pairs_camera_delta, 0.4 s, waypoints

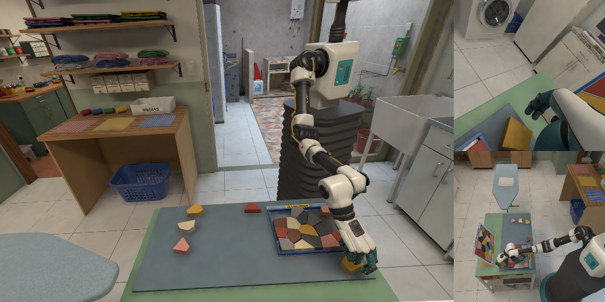R 386 322 631, 6 87 49, 39 43 -81, 57, tips 15 11 124, 24 83 125, 6 83 125, -10 40 66, -21 40 59. Base. Camera 674, -6 -87 -49

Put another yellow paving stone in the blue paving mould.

position x=+2 y=+19 z=+11 rotation rx=+0.0 ry=+0.1 rz=+0.0 grip=+1 thumb thumb_x=+0 thumb_y=-1 thumb_z=+0 index index_x=+0 index_y=+0 index_z=+0 middle middle_x=+0 middle_y=+0 middle_z=+0 ring ring_x=+0 ring_y=+0 ring_z=+0 little little_x=+0 little_y=+0 little_z=+0 | base forward=+0 left=+0 turn_left=+0.0
